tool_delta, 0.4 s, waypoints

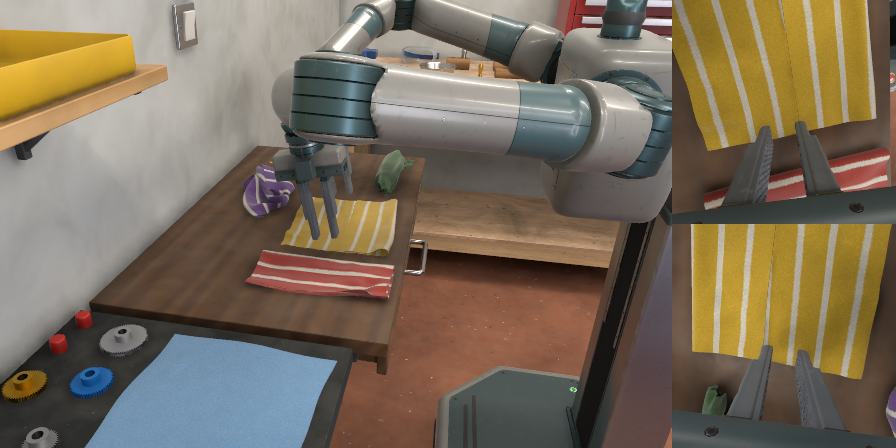R 15 485 1153, 19 98 -4, -96 19 20, 27. L -19 486 943, 19 98 -4, 96 -19 -21, 27. Base. Camera 1333, 0 45 89, 100 -1 0

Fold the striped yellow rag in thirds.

R500539481488500500500 L505461481513500500500 B500500500
